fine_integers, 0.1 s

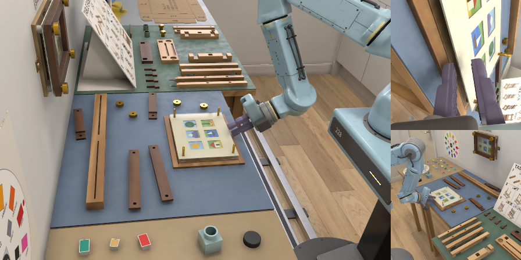R 431 -156 25, 85 0 -52, 52 0 85, 16. Base. Camera 720 718 640, -16 -81 -56, -99 16 6
43063,-15553,2546,15964,16037,9028,1600,0,0,0

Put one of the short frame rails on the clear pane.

43060,-15572,2640,15941,16138,9075,1600,-2,-23,0
